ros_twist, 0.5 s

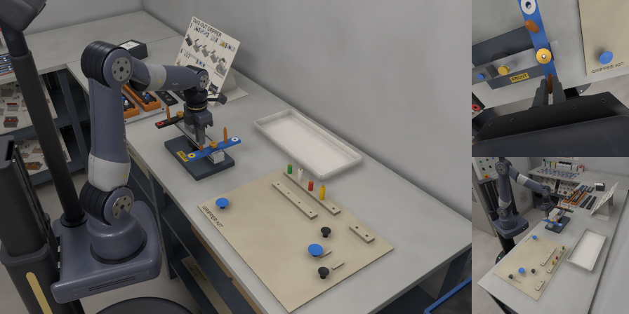R 375 235 161, 0 0 -100, 26 -97 0, 11. Camera 144 -961 972, 23 77 -59, 95 -30 -3

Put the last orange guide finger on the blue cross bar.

twist: {linear: {x: 0.000, y: -0.001, z: -0.025}, angular: {x: 0.00, y: 0.00, z: 0.00}}
gripper: {position: 0.000}
